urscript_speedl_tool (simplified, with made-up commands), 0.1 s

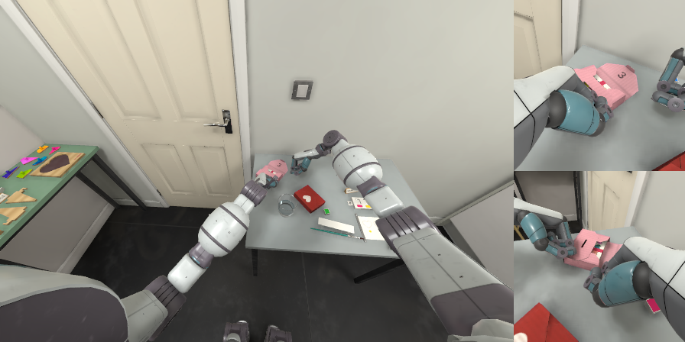R 213 699 587, -19 90 -40, -81 9 58, 0, tips 48 79 126, 29 52 81, 8 50 80. L 96 728 535, 65 74 19, 42 -14 -90, 0, tips 46 -80 126, 29 -56 78, 7 -50 80. Base. Camera 1539, 0 75 66, 100 0 0

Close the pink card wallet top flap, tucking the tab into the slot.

right: speedl(in_tool([-0.103, 0.090, -0.052, -0.07, -0.59, -0.16]), a=5)
right: rq_move(255)
right: set_thumb([0.000, 0.000, 0.000])
right: set_index([0.000, 0.000, 0.000])
right: set_middle([0.000, 0.000, 0.000])
left: speedl(in_tool([0.000, 0.000, 0.000, 0.00, 0.00, 0.00]), a=5)
left: rq_move(255)
left: set_thumb([0.000, 0.000, 0.000])
left: set_index([0.000, 0.000, 0.000])
left: set_middle([0.000, 0.000, 0.000])
set_base([0.000, 0.000, 0.00])
